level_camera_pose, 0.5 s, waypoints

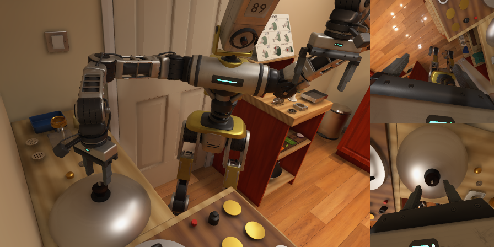R -193 514 511, 0 100 0, -88 0 48, 55. L 383 226 626, 0 100 0, -99 0 15, 110. Base. Camera 656, 5 53 85, 100 -10 0
R452629378500600500412500548055 L596556406500600500401500515110 B500500500

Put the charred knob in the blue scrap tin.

R452641378500600500412500548055
